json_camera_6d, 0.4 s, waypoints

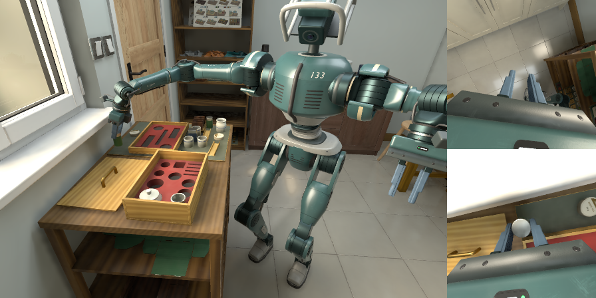R -472 -67 1086, -36 80 48, 7 -48 87, 35. L 397 99 544, -22 95 22, -78 -30 54, 26. Base. Camera 578, 1 -87 -49
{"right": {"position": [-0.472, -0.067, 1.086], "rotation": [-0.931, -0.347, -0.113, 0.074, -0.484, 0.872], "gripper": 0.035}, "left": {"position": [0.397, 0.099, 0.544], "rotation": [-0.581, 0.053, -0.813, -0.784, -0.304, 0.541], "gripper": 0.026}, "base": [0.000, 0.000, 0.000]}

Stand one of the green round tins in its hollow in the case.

{"right": {"position": [-0.367, -0.064, 0.980], "rotation": [-0.932, -0.343, -0.112, 0.074, -0.484, 0.872], "gripper": 0.026}, "left": {"position": [0.397, 0.099, 0.544], "rotation": [-0.580, 0.053, -0.813, -0.784, -0.304, 0.541], "gripper": 0.026}, "base": [0.000, 0.000, 0.000]}
